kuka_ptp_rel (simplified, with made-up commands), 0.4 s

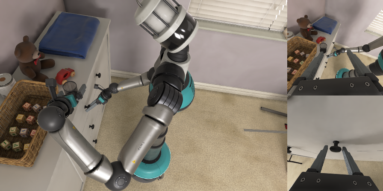R joints 7 8 -24 64 -141 22 0, 453 -42 94, 63 40 -66, 12 -89 -44, 49. L joints 27 59 4 113 -65 87 -17, 366 185 585, 22 -82 -52, -86 -41 29, 80. Torso joints 365. Camera 58 597 1199, 5 -61 -79, -97 -22 10

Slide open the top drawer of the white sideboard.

R: PTP_REL {A1 0.37, A2 -0.04, A3 -0.24, A4 -0.66, A5 0.46, A6 -0.33, A7 -0.31}
R: GRIP(9.0)
L: PTP_REL {A1 0.05, A2 -0.02, A3 -0.06, A4 -0.05, A5 -0.02, A6 0.01, A7 -0.02}
